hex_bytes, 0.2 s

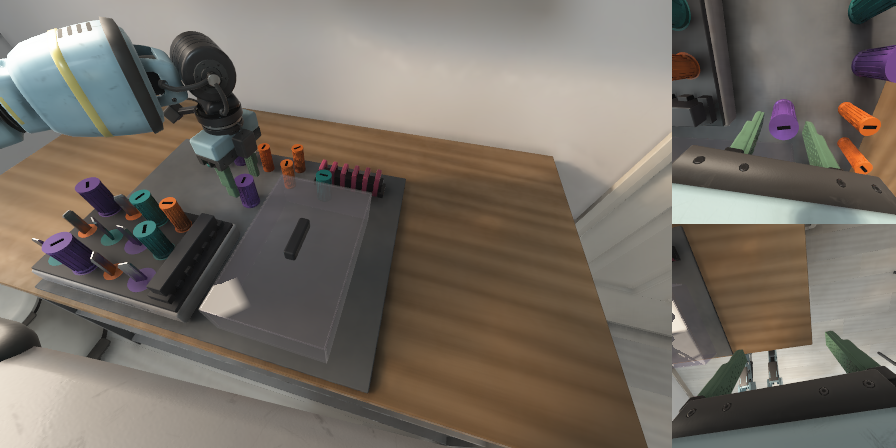R 330 139 136, 0 100 0, 98 0 -20, 110. L -182 372 399, 0 100 0, 43 0 90, 54. Base. Head 11 52. Camera 1222, 0 79 61, 100 0 0

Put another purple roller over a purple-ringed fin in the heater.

8008008008008008000007FF80086D800800800812800800800800800
